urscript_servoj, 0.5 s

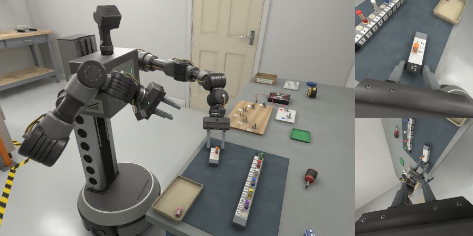R joints 68 70 -19 126 -80 7 28, 502 -344 225, 66 52 -54, -52 -21 -83, 36. L joints 90 -19 -84 28 -58 16 -124, 646 -213 21, 11 -64 -76, -99 -11 -5, 48. Torso joints 570. Camera 714 -1014 571, -25 85 -47, 96 28 0
servoj([1.1831, 1.2185, -0.3291, 2.2008, -1.3970, 0.1253, 0.4960]) # right
rq_move(172) # right
servoj([1.5707, -0.3382, -1.4688, 0.4864, -1.0156, 0.2823, -2.1594]) # left
rq_move(144) # left
set_torso([0.570])

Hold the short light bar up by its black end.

servoj([1.1810, 1.2200, -0.3279, 2.2005, -1.3951, 0.1262, 0.4949]) # right
servoj([1.5701, -0.3534, -1.4842, 0.4638, -1.0039, 0.2893, -2.1646]) # left
rq_move(237) # left
